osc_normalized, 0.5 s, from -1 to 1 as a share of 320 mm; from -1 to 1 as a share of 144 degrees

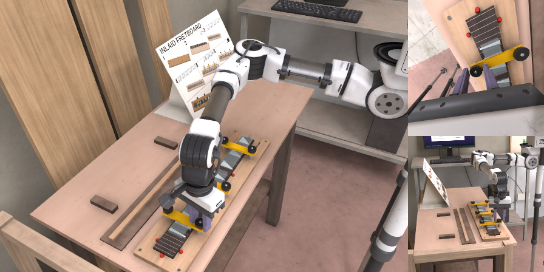R 507 451 59, 0 0 -100, 100 -9 0, 32. Base. Camera 175 887 753, 46 -64 -62, -82 -57 -2

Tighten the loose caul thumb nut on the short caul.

[0.000, 0.000, 0.000, 0.000, 0.000, 0.417, 0.42, 0.000, 0.000, 0.000]
